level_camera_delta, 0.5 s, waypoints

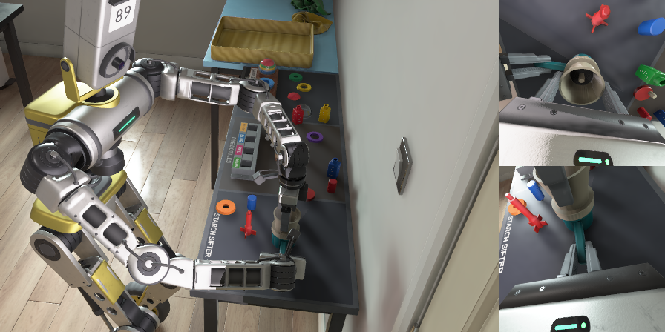R 132 995 877, 10 62 78, 99 0 -13, 15. L 143 926 964, 0 100 0, 20 0 98, 72. Base. Camera 1022, 3 62 79, 100 -5 0

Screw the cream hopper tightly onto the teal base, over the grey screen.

R499499500500500499485 L500500500500515500497 B500500500
